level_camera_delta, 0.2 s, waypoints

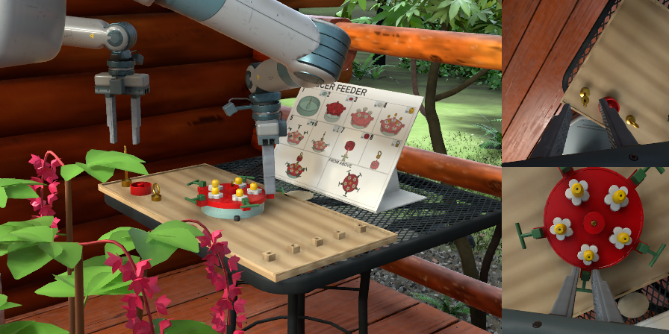R 46 496 1605, 6 100 0, -3 0 100, 23. L -322 423 1781, 0 100 0, 98 0 -20, 49. Camera 1292, 0 27 96, 100 0 0

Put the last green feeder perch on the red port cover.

R500483500500500500501 L500546500
